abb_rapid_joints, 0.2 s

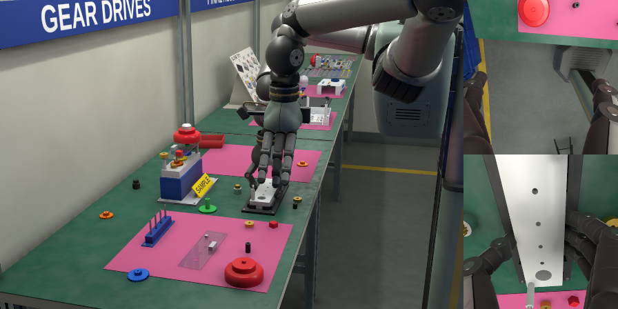R joints 101 5 -121 105 -58 4 8, 426 5 29, -1 0 -100, -100 0 1, 52, tips 0 -36 144, 23 33 147, 0 33 147, -23 33 147. L joints 22 125 -14 137 -73 29 -139, 301 433 261, 0 0 -100, 0 -100 0, 126, tips 0 76 145, 23 -103 129, 0 -74 147, -23 -103 129. Torso joints 720. Base. Camera 115 1469 642, 26 -91 -32, -96 -27 -1
T_ROB_R: MoveAbsJ [101.3,5.1,-120.9,105.1,-58.3,4.0,7.9], vmax, fine, tool0;
T_ROB_R: g_MoveTo 52.1;
T_ROB_R: Set_thumb [0.0,-36.4,144.5];
T_ROB_R: Set_index [23.0,33.3,146.5];
T_ROB_R: Set_middle [0.0,33.4,146.6];
T_ROB_R: Set_ring [-23.0,33.4,146.6];
T_ROB_L: MoveAbsJ [22.1,124.5,-13.7,137.4,-72.5,29.5,-138.9], vmax, fine, tool0;
T_ROB_L: g_MoveTo 126.1;
T_ROB_L: Set_thumb [0.0,75.5,145.0];
T_ROB_L: Set_index [23.0,-102.8,129.0];
T_ROB_L: Set_middle [0.0,-74.1,146.5];
T_ROB_L: Set_ring [-23.0,-102.8,129.0];
Set_torso [720.1];
Set_base [0.0,0.0,0.0];

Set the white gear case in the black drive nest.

T_ROB_R: MoveAbsJ [101.3,5.0,-120.9,105.1,-58.4,4.1,8.0], vmax, fine, tool0;
T_ROB_R: g_MoveTo 52.9;
T_ROB_R: Set_thumb [0.0,-37.5,144.5];
T_ROB_R: Set_index [23.0,34.4,146.6];
T_ROB_R: Set_middle [0.0,34.4,146.6];
T_ROB_R: Set_ring [-23.0,34.4,146.6];
T_ROB_L: MoveAbsJ [22.1,124.6,-13.7,137.4,-72.5,29.5,-138.9], vmax, fine, tool0;
T_ROB_L: Set_thumb [0.0,75.7,144.9];
T_ROB_L: Set_index [23.0,-102.9,129.3];
T_ROB_L: Set_ring [-23.0,-102.9,129.3];
